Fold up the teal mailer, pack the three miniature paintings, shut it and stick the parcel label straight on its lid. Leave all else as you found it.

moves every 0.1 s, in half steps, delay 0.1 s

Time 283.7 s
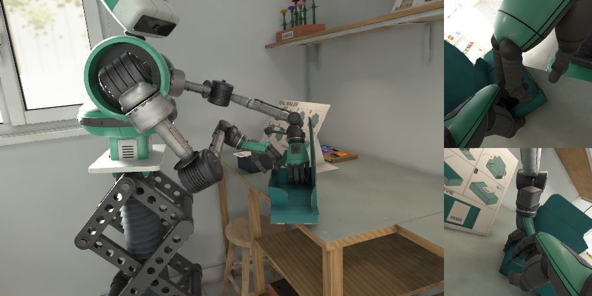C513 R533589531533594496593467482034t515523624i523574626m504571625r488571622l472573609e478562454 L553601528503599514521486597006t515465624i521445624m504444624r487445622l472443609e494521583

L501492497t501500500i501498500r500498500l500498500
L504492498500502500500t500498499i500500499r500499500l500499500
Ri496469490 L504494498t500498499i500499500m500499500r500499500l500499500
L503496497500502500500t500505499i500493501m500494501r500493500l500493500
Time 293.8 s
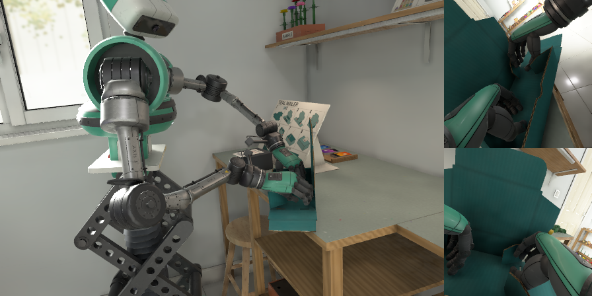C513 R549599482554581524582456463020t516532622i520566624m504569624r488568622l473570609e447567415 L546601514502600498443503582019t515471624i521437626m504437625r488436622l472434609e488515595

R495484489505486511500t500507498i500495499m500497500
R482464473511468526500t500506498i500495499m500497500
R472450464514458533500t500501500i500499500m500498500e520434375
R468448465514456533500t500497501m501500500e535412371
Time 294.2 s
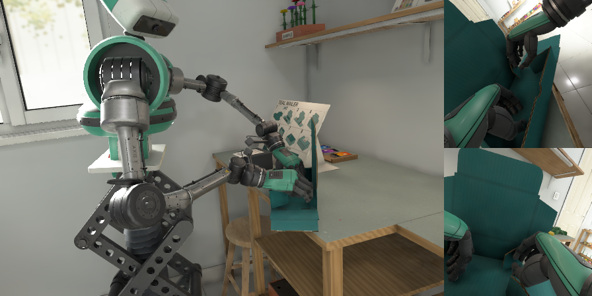C513 R547595480547582532587462470005t516541620i520559623m504564624r488568622l473570609e448562404 L546601514502600498443503582018t515469625i521436625m504437625r488436622l472434609e488515596

R467450468515456535500t500494502i501503501m500502500
R471454471514458533500t499486503i501507501m500504501
R482470482509472522500t499488503i501506501 Lt499496499
Ri500504501
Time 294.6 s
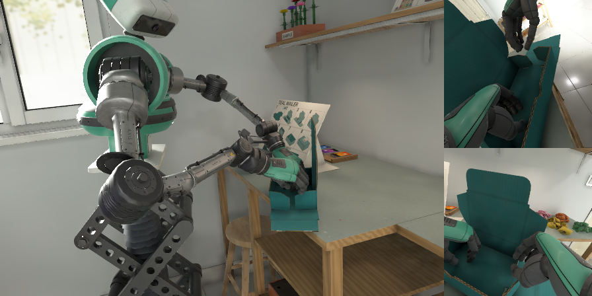C513 R539585474518585549598484493019t515532623i521565625m504566625r488568622l473570609e455543384 L546601514502600498443503582018t515470625i521436625m504437625r488436622l472434609e488515595

hold
R506502498
R506502498
R504502500 L504502500500500500500
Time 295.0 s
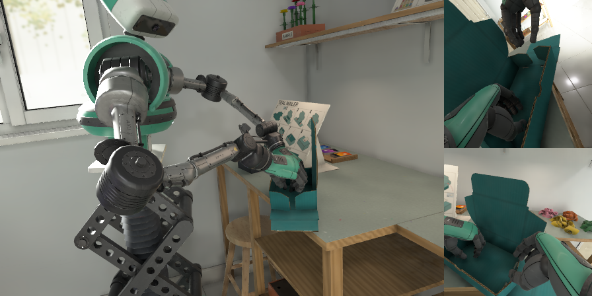C513 R538584474515585550599486495026t515527624i521567625m504567625r488568622l473570609e455542383 L546601514502600498443503582018t515469624i521436625m504437625r488436622l472434609e488515595

hold
R504502500
Lt501502501
Lt501503501
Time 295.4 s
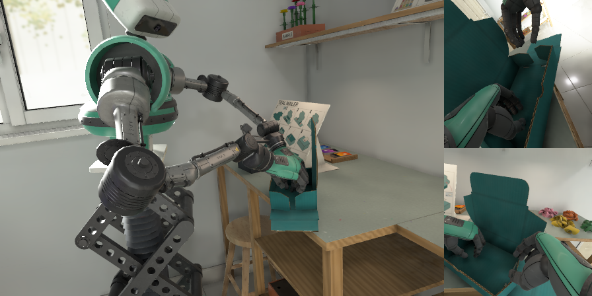C513 R539584474515585550599486495026t515527624i521567625m504567625r488568622l473570609e455542383 L547601514501600499443502582015t514467624i521436625m504437625r488436622l472434609e488515595

hold
R499500498 L496514502t501504501
R497500497 L493530503497500499500
L489536505t501504501
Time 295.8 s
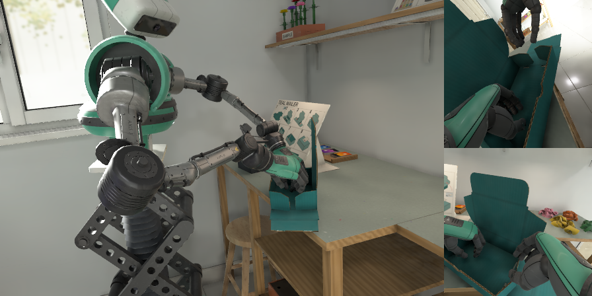C513 R539584474515585550599486495026t515527624i521567625m504567625r488568622l473570609e455542383 L547601514502600498443503582016t515468624i521436625m504437625r488436622l472434609e488515595

R500500500 Lt501504501
L493534503499500503500t503506501
L495534504t504508502
Lt504509502i500499500
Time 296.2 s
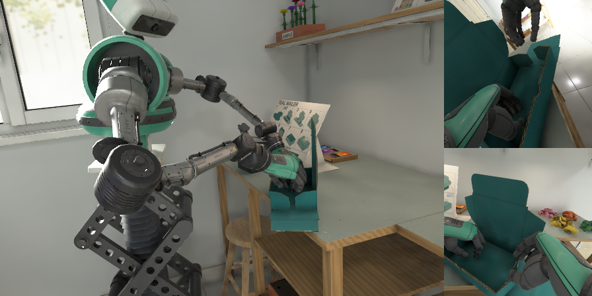C513 R538584474515585550599486495026t515527624i521567625m504567625r488568622l473570609e455541383 L546601514503600497443504582014t513466623i521436625m504437625r488436622l472434609e487516596

Lt503501501i499501500m500501500
Lt503493499i499504499m500502499
Lt504485496i499508498m500504498
Lt504483495i500509497m500505498
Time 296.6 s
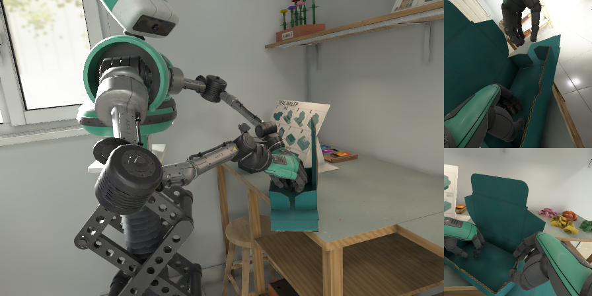C513 R538584474515585550599486495026t515527624i521567625m504567625r488568622l473570609e455541383 L546602514503600497443505582014t513466622i521437625m504438625r488436622l472434609e487516596

R506502500 Lt504485496m500503499
Lt500512504i501495502m500495502
Li500492504m500491504
Lt499518506i500490505m500490505
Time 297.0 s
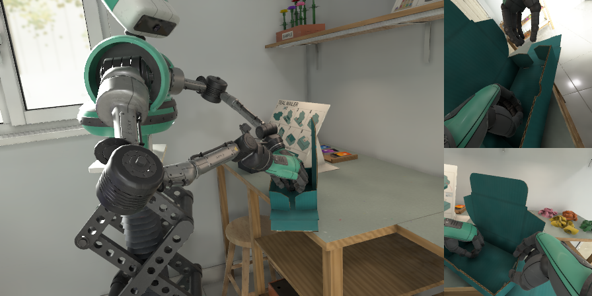C513 R539584473515585550599486495026t515527624i521567625m504567625r488568622l473570609e455541383 L547602513503600495442506582000t516454619i521444621m504444622r488437622l472434609e487517596

Lt499519506i500489505m500490505
R498504496t500497500i500503500m500503500r500503500l500503500 Lt499520505i501488504m500490504
R485512478501496502500 Lt499522505i501487504
R471520467t500497500i500503500m500503500 Lt499523505i501485504m500490503
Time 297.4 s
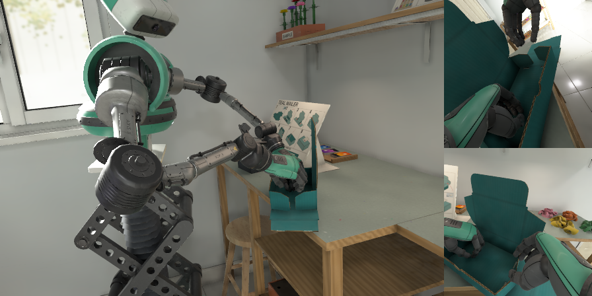C513 R538584473515585550599486495028t515525624i521569625m504569625r488569622l473572609e454539381 L546602514504600495442506582003t516459621i521443624m504439624r488437622l472434609e487516596

R473532470500496500500t500497500i500502500m500502500r500502500l500502500 Lt499525505i501484504
R483542485498494501500 Lt499526504i501484503m499493503
R496546502492486501500i500501500 Lt499527504i501485503
R509542516490480502500t500501500i500499500r500498500l500497500 Lt500527504i501486502
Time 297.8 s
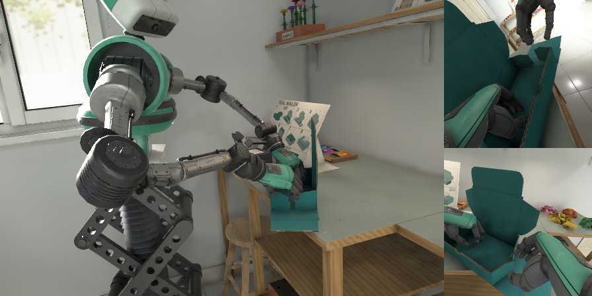C513 R532591468512586550599486500034t515522624i521571625m504571625r488572622l473574609e451536379 L546601513504600495443506582013t515464623i521437626m504434626r488437622l472434609e487516596

R530528525t501508499i500496500m500498500r500497500 Lt500527504m500497502
R541514531497498503500t500504500i500499500m500497500r500497500 Lt500527503
R541502541501508508500t501508499i500496499r500498500l500498500 Lt500527503i500498500m500499501
R531498548503512512500t502518495i500492498m500495499 L491536510t500527502i499508498
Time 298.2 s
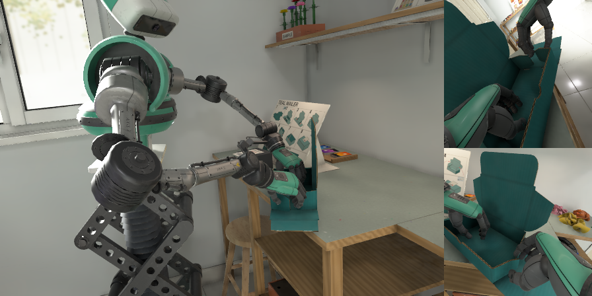C513 R537595473508587548599488507025t515527624i521565624m504569625r488569622l473571609e457543384 L547601513504600496443506582022t515467624i522425627m504434627r488437622l472434609e487516596

R518498553503516512500t502517495 Lt500528502i499511498m500499500
R506500556504518514500t504511497i499499500r500494500l500494500
R484502556504518516500t502498501i500502501r500499500l500499500e506542545 Lt500528503m500499500
R475500545504516514500t500492503i500503501r500501500l500501500 Lm499500500
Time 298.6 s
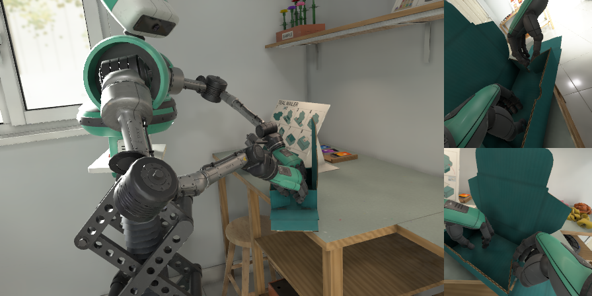C513 R539595483505587549600497496006t515542620i521560623m504565624r488565622l473567609e460552394 L547601513503600496443505582019t515469623i521436626m504434626r488437622l472434609e488516596

R481500527t500491503i500504501m500501501 Li500501500m500501500
Rt500492502 Lt500528502m500502499
Rt500493502i500503501m500502501 Lm501502499
hold
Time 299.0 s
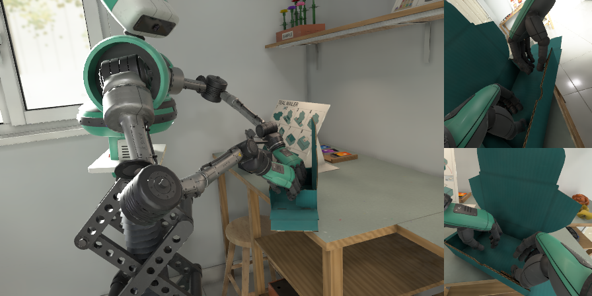C513 R536595488504586550600501491016t515534623i521564625m504566625r488568622l473569609e460554396 L547601513503600496443505582017t515469624i521437625m504435626r488437622l472434609e488516595

Rt500495501
Rt501495501 Lt501527502
Ri500501500
R499488487501498497500 Lt501527502
R497466467504494490500
